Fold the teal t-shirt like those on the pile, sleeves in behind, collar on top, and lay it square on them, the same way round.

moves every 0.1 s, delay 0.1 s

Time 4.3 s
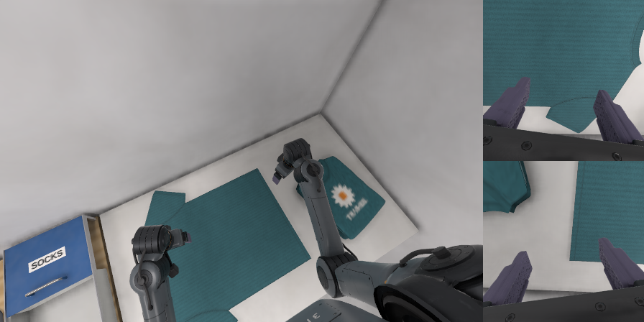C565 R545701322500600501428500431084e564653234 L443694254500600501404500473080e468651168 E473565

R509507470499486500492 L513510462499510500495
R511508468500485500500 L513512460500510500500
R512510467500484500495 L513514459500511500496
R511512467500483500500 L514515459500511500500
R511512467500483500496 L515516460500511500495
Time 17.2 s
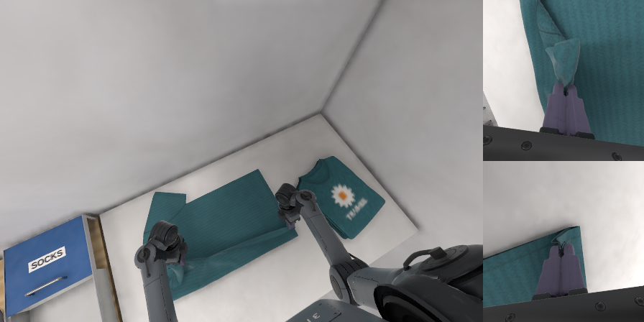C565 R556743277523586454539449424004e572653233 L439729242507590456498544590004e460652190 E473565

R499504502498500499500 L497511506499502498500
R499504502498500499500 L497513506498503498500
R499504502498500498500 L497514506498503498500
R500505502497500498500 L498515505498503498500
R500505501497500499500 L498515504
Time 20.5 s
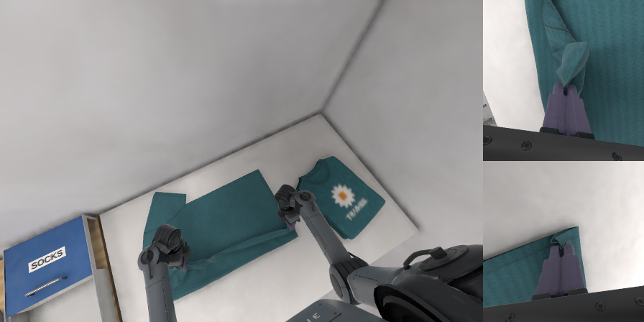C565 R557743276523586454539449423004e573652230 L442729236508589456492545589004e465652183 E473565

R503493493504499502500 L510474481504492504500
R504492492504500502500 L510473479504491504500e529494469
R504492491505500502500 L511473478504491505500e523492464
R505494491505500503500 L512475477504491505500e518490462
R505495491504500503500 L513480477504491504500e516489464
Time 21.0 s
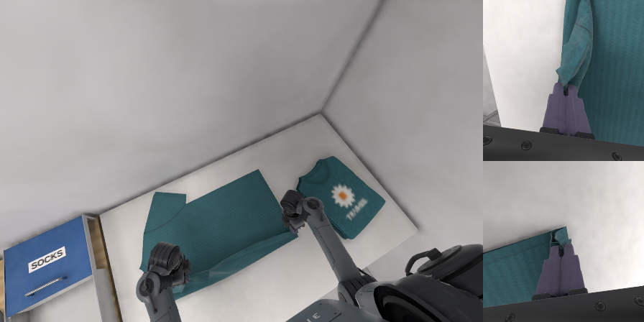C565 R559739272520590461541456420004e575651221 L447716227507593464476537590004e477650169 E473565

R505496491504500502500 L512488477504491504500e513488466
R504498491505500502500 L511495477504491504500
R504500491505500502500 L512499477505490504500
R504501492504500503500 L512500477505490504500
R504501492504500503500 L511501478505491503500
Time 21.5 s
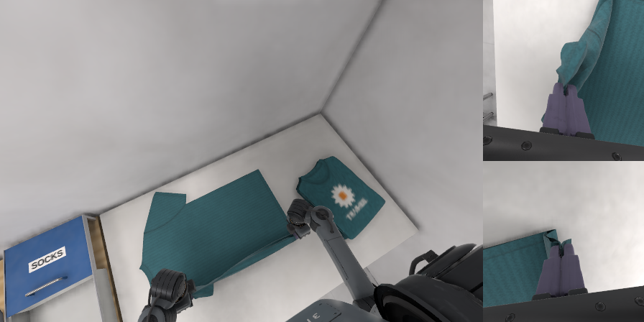C565 R561738266516594470543466416004e583648211 L455710212504596474456525586004e482642145 E473565

R504501493504500502500 L510502480505492502500
R504501494504500502500 L510504483505493502500
R502502495504501502500 L508508485504495502500
R502504495503500502500 L506511487504496501500
R502504496503500502500 L506513489503496501500
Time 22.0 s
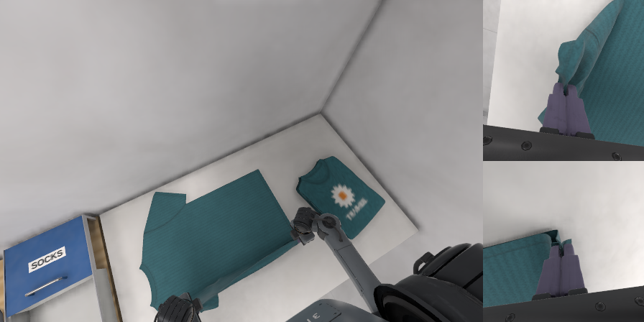C565 R563739263512597477544474414004e592644208 L460713202503598482444516581004e470634129 E473565

R503503497 L506514491503496501500
R502503498502500501500 L504512492
L501507495501499500500
hold
hold
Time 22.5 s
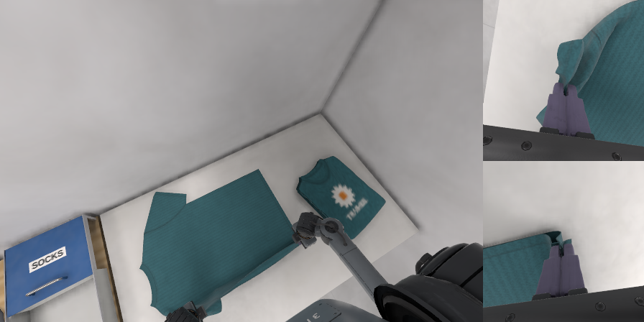C565 R564740262510597480544477413004e596643208 L462718198502599486440513579004e455632125 E473565

hold
hold
L500500500500499500500
hold
hold
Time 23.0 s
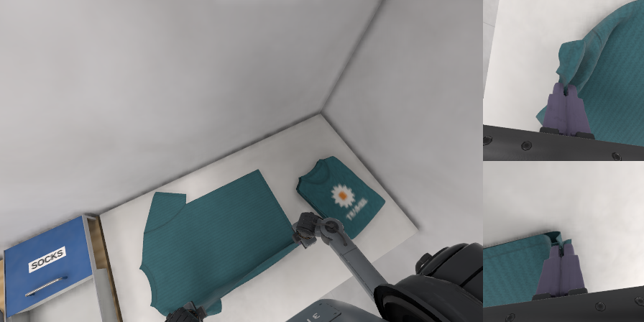C565 R564740262510597480544477413004e596643208 L462718198502599486439513579004e456632125 E473565

hold
R499500501499500500500 L498499504500502500500
R499500503498500499500 L497498507499503499500
R498499504498500498500 L495497510497503499500
R499499505497500498500 L495498510497504499500
R498500505497500498500 L494498512497505499500
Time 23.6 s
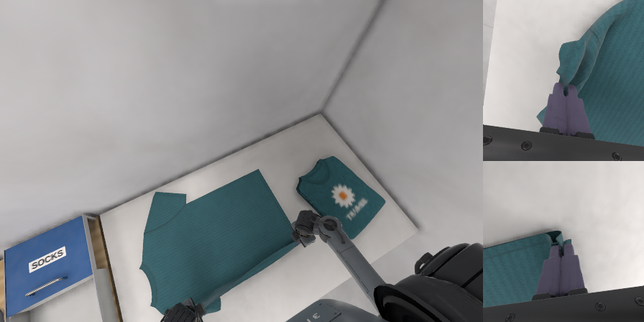C565 R564740263512597477544474414004e591645209 L460718202503599483443516581004e467636130 E473565

R497500505496500498500 L492498512496505499500
R499499506496500498500 L493499514496505498500
R498499505496500498500 L493499515496506498500
R497500505496500497500 L492499515496507498500
R496500506495500497500 L492501516496507498500
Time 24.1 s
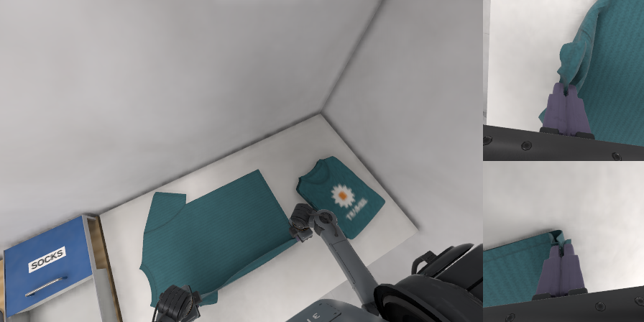C565 R563740266515594470543466416004e584648213 L456717209505597476453523585004e477642144 E473565

R497501507496500498500 L492505517495507497500
R497502506496500498500 L491509517495508497500
R498503506496500498500 L492513517496508496500
R496504506496500498500 L491516516496508496500
R497505506496500498500 L491519517496508496500
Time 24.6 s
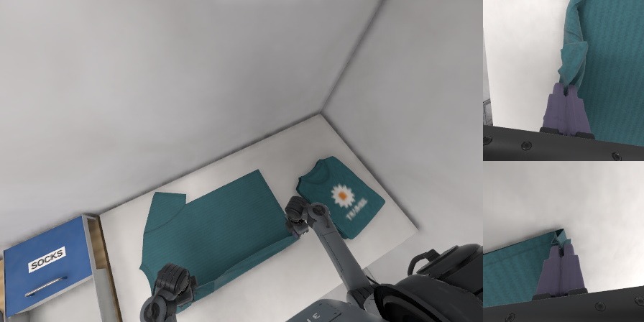C565 R561741269519591462541458419004e578651220 L452722218507594467467533589004e475649159 E473565

R497506506496500498500 L491520517496508497500
R497506506496500498500 L491520517496508497500
R497505506496500498500 L491519517496508496500
R497505506496500498500 L491517518496507496500
R497505506496500498500 L492515518497507496500
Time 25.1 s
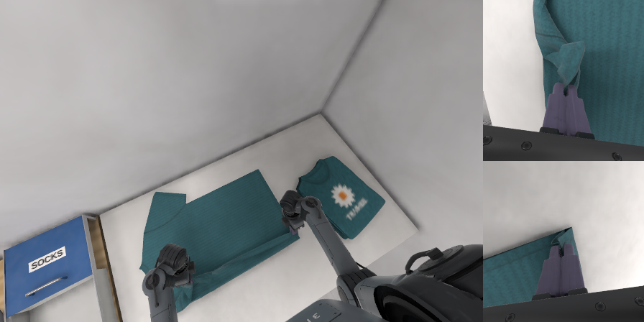C565 R559744272522587456540451422004e575652227 L447732226507591459482542589004e465652172 E473565

R498505506496500498500 L492515517498506496500
R498505506497500498500 L492515516498505496500
R497504506497500498500 L492514515497505497500
R497504505497500498500 L493512514498505497500
R498504504497500498500 L493511514498505497500
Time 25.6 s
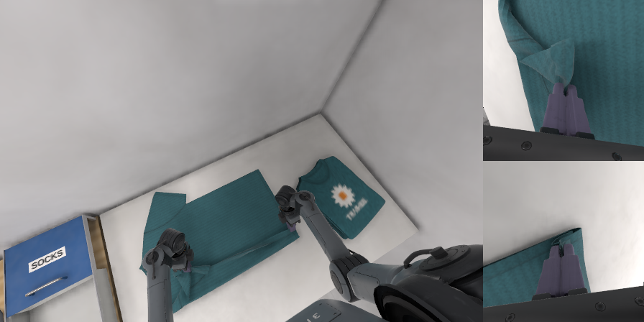C565 R558747275526583450538444426004e572653238 L442741236508587452496548587004e453652190 E473565

R498504503497500499500 L494511513498505497500
R498504504498500499500 L494510511499504498500
R498503504498500499500 L495509509499503498500
R499503502498500499500 L496508508499503498500
R499502502 L496506508499502498500
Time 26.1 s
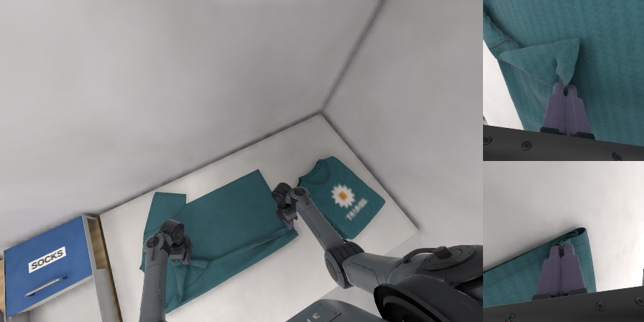C565 R557749277527580446536440429004e570652243 L439746242509585449504551586004e446650200 E473565

R499501501 L498503505
R499501501 L500501501500501500500
hold
R500500500
hold
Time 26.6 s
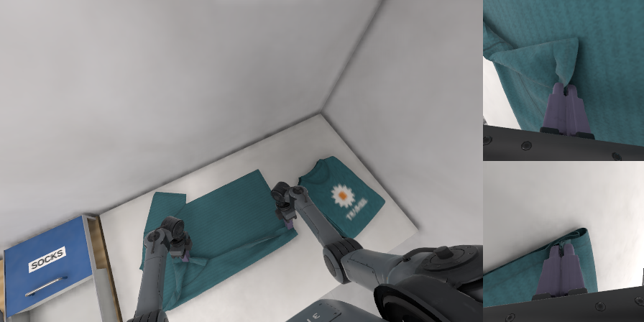C565 R556749278528579446536439429004e570652245 L438748244509585448507552585004e444648205 E473565

hold
hold
R499500499
hold
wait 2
R500500500499500500514 L500499500500500500514
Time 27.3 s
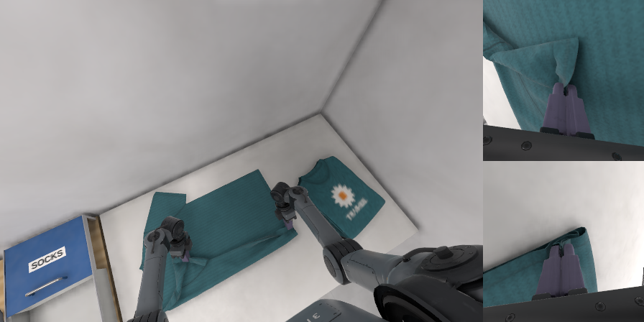C565 R556749277528579446536439429004e570652245 L438748244509585448507552585004e444648205 E473565

R500499500499500500516 L500499500500500500516
R500497501 L500499501
R500496501500500500524 L499498501500500500524
R500497501 L499497501
R499497501500500499511 L499497501500500500510
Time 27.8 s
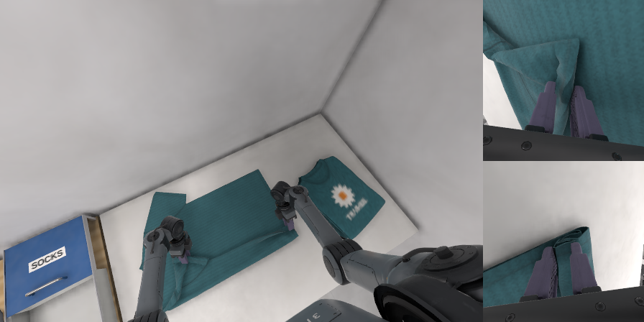C565 R556748278528579445536439430028e569652245 L438747244509585448507552585028e444648205 E473565

R499497501 L500497502
R499497502500500500504 L499497502500500500504
R499497503 L499497503
R498496504 L499496504
R496494507503500502500 L498493507502500500500
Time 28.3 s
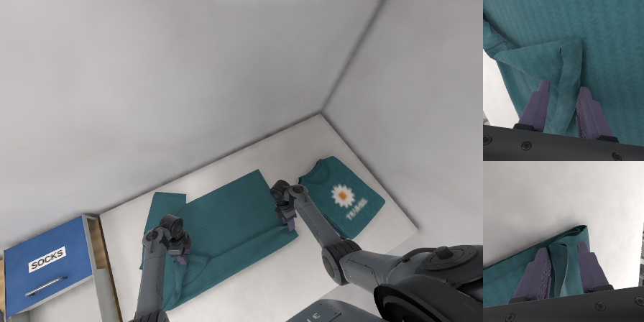C565 R555746279528579445536438430036e569652244 L438745245509585448507552585036e445648205 E473565

R494492509505500503505 L497491509504500500505
R494491509507500503500 L497490509505500501500
R493490512508500504503 L496489511506500501500
R493488514509500505500 L495488512507500501500
R492487515510500505500 L494487513508500502500
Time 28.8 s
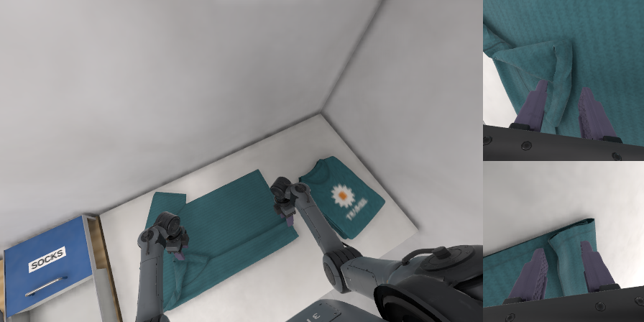C565 R552741285523586455539449423044e569653240 L436740251508589456507544590041e446649202 E473565

R492487515511500505500 L494486513509500502500
R492487515511500506500 L494486513510500502506
R492487514510500506500 L495487512510500502500
R493488513510500505500 L495488511510500502500
R494489513510500505500 L495490510509500501500
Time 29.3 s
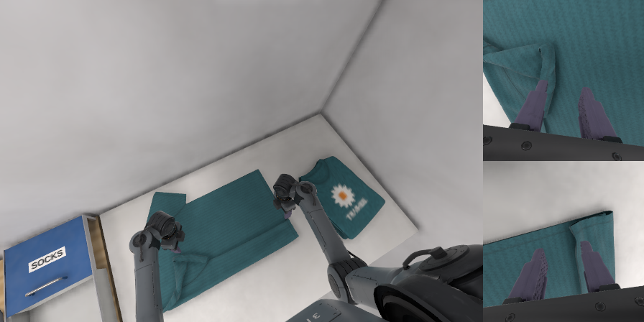C565 R548734293513595473543470415044e571653233 L433732258504596473505527596045e448651196 E473565

R495490511509500505500 L496491509508500501497
R495491509507500504500 L497492507507500501500
R497493507506500503500 L498493506506500501500
R498496504
L500499501
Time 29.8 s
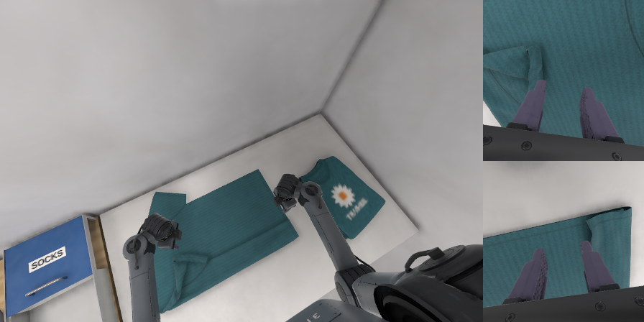C565 R545729298506599488545486412044e575652229 L431728262502599486505514599044e449652190 E473565

hold
hold
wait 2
L499501496501499500500
L498502492502498501500
L497504488502496501500
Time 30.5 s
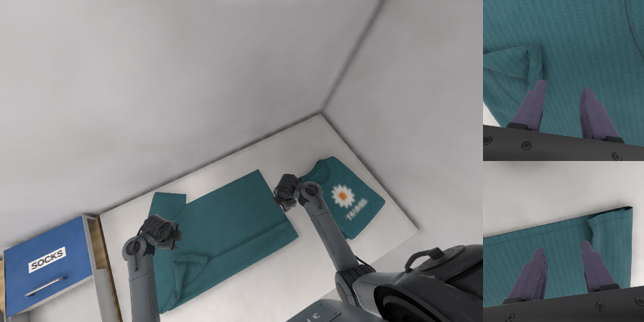C565 R545729298506599488545486412044e575652229 L431728261502599487504513599044e449652189 E473565

L497505485502494501500
L496508483503493501500
L496511481504493501504
L496513482504492501500
L496515484504491501500
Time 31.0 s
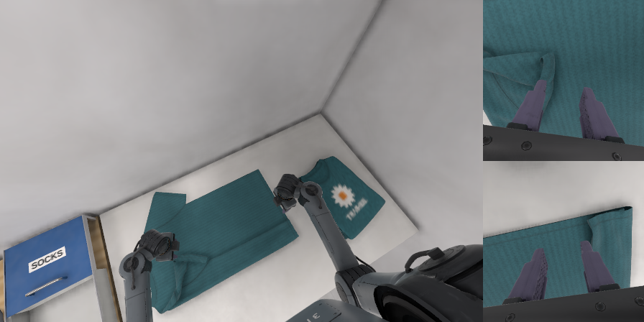C565 R545729298506599488545486412044e575652229 L429732252502600493492507599044e447652178 E473565

L496517487505491501500
L497518489504492502500
L498519491503493501500
L499519494502495500500
L499518496501497500500
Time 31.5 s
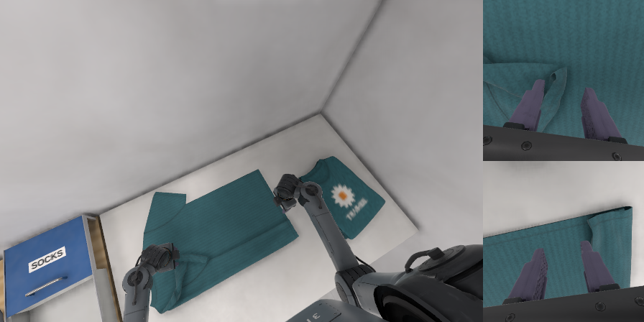C565 R545729298506599488545486412044e575652229 L427743246500600500476500597048e441650168 E473565

L499518498500498500503
L499515499
L500510499
L500505500
L500501500500500501494
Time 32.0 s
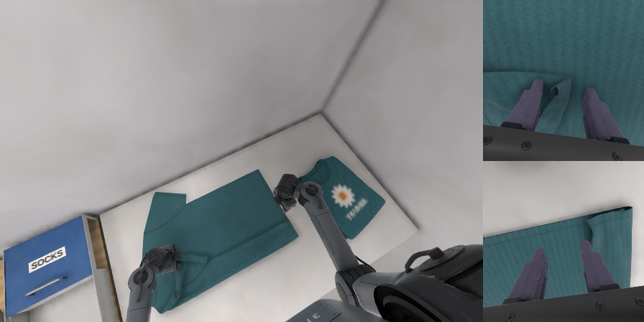C565 R545729298506599488545486412044e575652229 L427750245500600500474501597051e439650170 E473565

hold
hold
hold
hold
hold
L500500500500500500493
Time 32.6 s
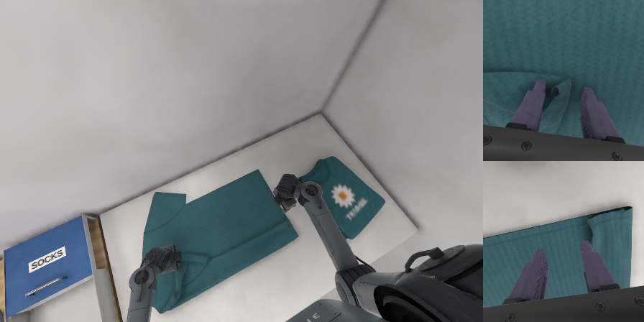C565 R545729298506599488545486412044e575652229 L427750245500600500474500597045e439650170 E473565

L500500501
hold
hold
L500500500500500499492
hold
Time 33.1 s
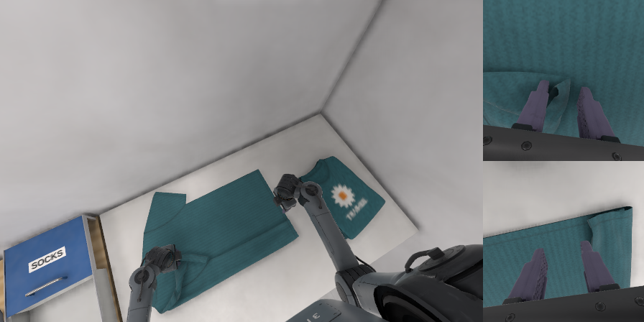C565 R545729298506599488545486412044e575652229 L427750245500600500474500597032e439650170 E473565

L499500501500500500493
hold
L500500501
hold
L500500501500500500492
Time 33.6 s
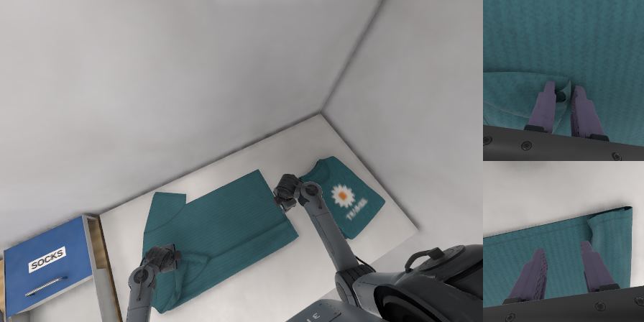C565 R545729298506599488545486412044e575652229 L427750246500600500474500597023e439650171 E473565

hold
hold
hold
L500500500500500500492
L499500501
L499500501500500500504
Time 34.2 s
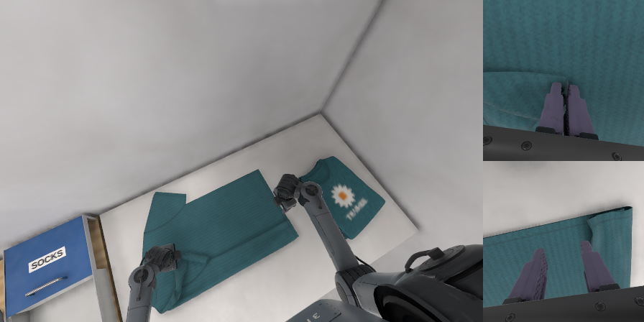C565 R545729298506599488545486412044e575652229 L427750246500600500474500597005e439650171 E473565

hold
L500500500500500500495
hold
L500500501
hold
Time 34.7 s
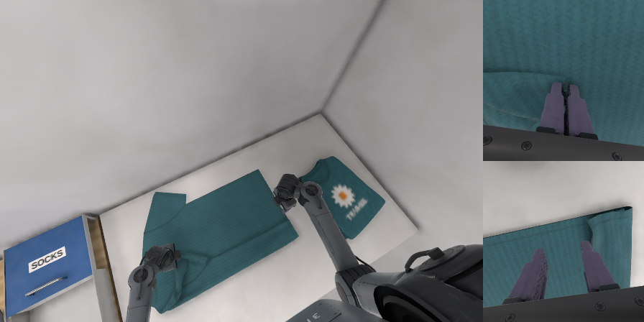C565 R545729298506599488545486412044e575652229 L426750246500600500474500597003e439650171 E473565

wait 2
L499499500
L499498501500501500500
L498496502500502500500
L498494504500503500500
L497493505500504500500
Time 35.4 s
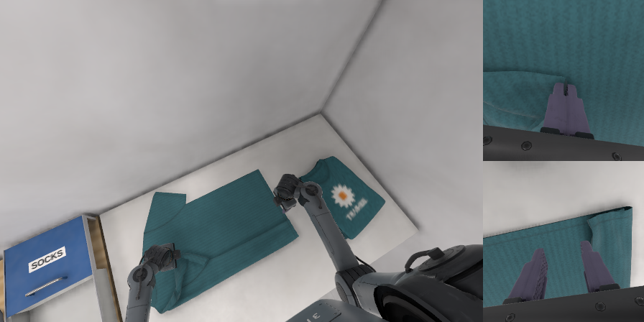C565 R545729298506599488545486412044e575652229 L426749247500600500476500597003e438650172 E473565

L496493506500504500500
L496494507500505500500
L496496508500506500500
L496499508500506500500
L495500508500505500500
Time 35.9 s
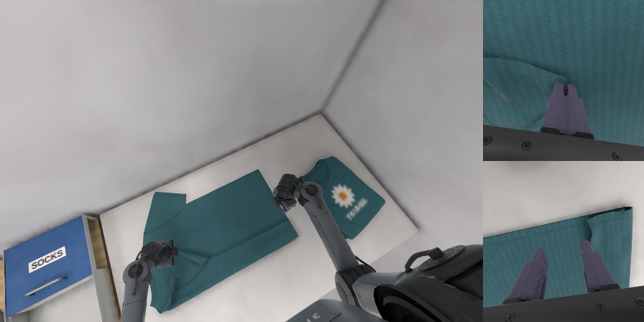C565 R545729298506599488545486412044e575652229 L424746250500600500485500599003e437650174 E473565

L496500508500505500500
L497500507500504500500
L497500506501503500500
L498500504501503500500
L498500503
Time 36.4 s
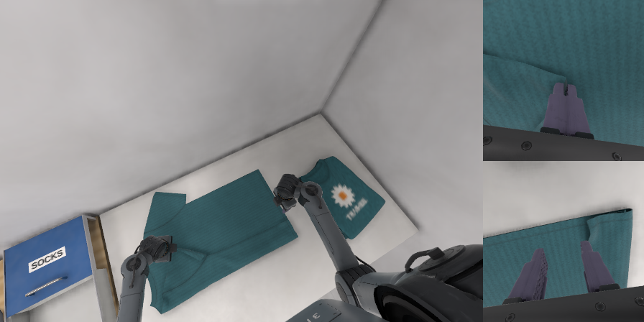C565 R545729298506599488545486412044e575652229 L422746254500600500493500600003e434649178 E473565

hold
hold
hold
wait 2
L501502498500501500500
L502505497500502500500
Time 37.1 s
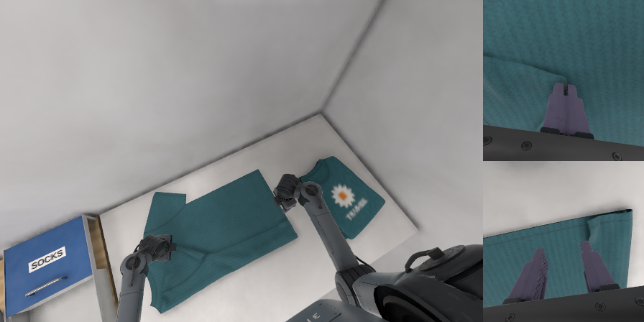C565 R545729298506599488545486412044e575652229 L422746255500600500494500600003e434649179 E473565

L502507496500503500500
L502507496
L502506497500501500500
L502505497500501500514
L501502500500500500509
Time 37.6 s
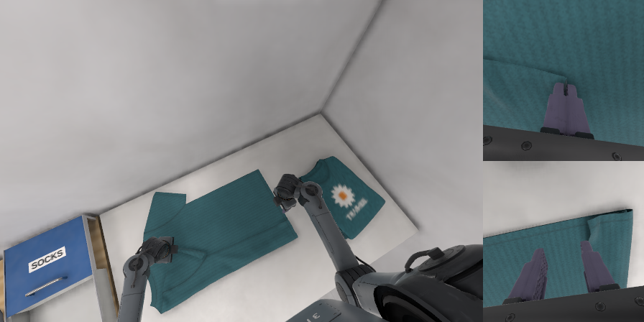C565 R545729298506599488545486412044e575652229 L423749253500600500498500600003e433649178 E473565

L499501501500500500521
L499500504
L499499504500500500528
L499497505
L499496504500500500524
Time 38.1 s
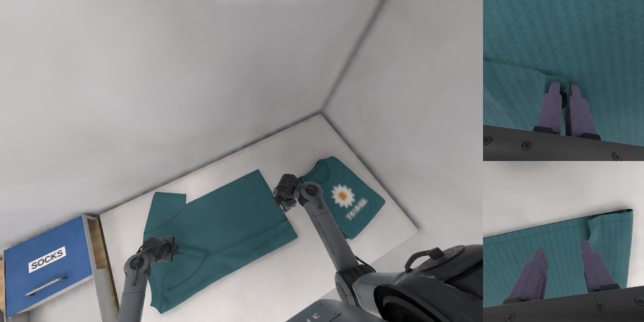C565 R545729298506599488545486412044e575652229 L423750254500600500498500600016e433649180 E473565

L499495504
L499493505
L499489506500501500500
L499485506500502500504
L500483507e506502501
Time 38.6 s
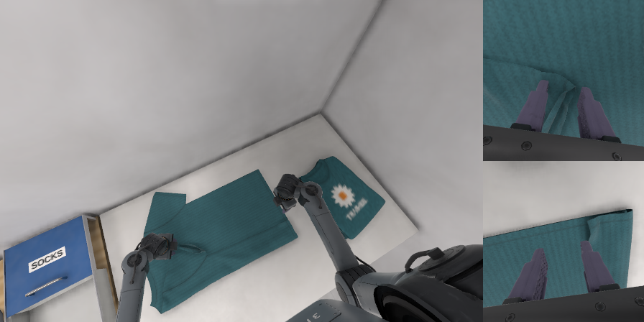C565 R545729298506599488545486412044e575652229 L422745257500600500499500600044e433649181 E473565

L501481509500502500500e508503503
L501481511
L499481513499502500500
L500482514499502500500
L501484515500502500500
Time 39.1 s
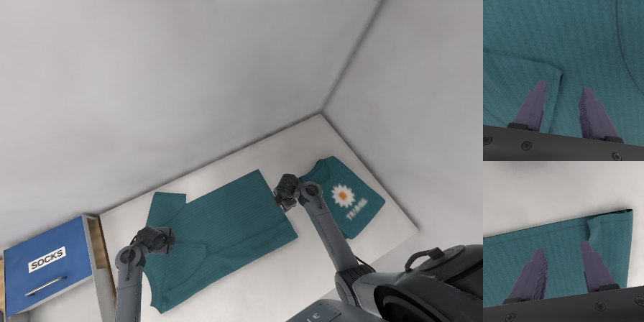C565 R545729298506599488545486412044e575652229 L422735262500600500502500600044e436650183 E473565

L501487514
L500489512500501500500
L500494508
hold
hold
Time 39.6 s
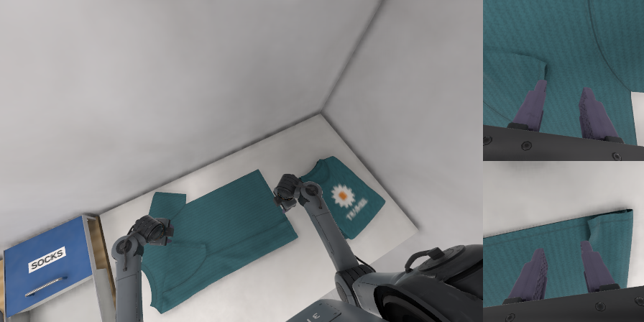C565 R545729298506599488545486412044e575652229 L422729269500600500505500600044e438650189 E473565

L500500500
hold
B508500500
B522500499
B537500499
